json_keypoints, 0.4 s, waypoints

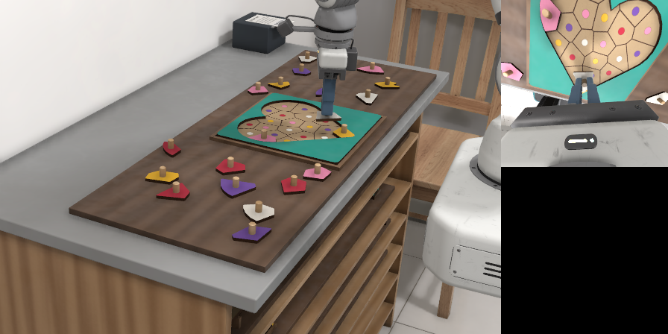R 430 -191 70, 0 -1 -100, 35 -94 1, 9. Camera 41 1165 617, 33 -84 -44, -92 -39 4
{"arm": {"points": [430.1, -189.9, 189.6, 425.1, -177.5, 69.5, 435.3, -204.8, 69.8]}}

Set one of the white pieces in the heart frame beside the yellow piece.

{"arm": {"points": [426.8, -171.9, 169.0, 421.5, -159.4, 49.0, 432.4, -184.2, 49.0]}}
